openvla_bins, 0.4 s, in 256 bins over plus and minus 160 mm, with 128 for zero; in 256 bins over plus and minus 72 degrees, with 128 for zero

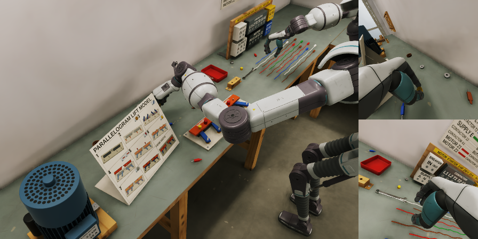R 603 -433 1880, -1 75 66, -62 -52 59, 39, tips 21 28 153, 34 87 155, 9 88 154. L -110 -84 1577, -17 57 80, 82 -37 43, 4, tips 22 -40 153, 24 -71 155, 9 -56 78. Base. Camera 1085, 0 -74 -67

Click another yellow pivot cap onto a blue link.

128 128 128 128 128 128 83 128 128 128 128 128 128 128 128 128 210 141 114 127 140 139 0 128 128 128 128 128 128 128 128 128 128 128 128
